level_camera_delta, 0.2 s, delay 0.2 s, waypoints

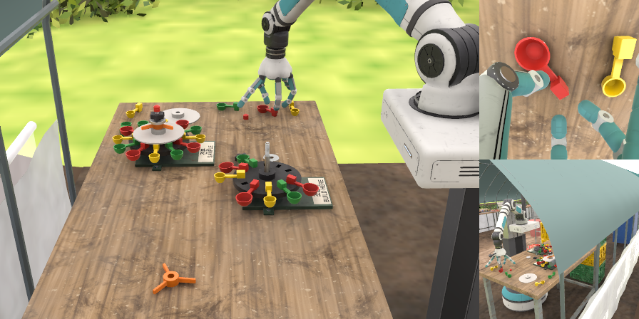R 105 675 1703, 0 100 0, 70 0 -72, 44, tips 0 -30 147, 113 -37 129, 17 24 146, -18 24 146, -113 -36 129. Base. Camera 722, 0 46 89, 100 1 0

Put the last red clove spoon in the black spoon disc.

R500504503501500500501t500500500i500501500m500500500r499500500l500500500 B500500500
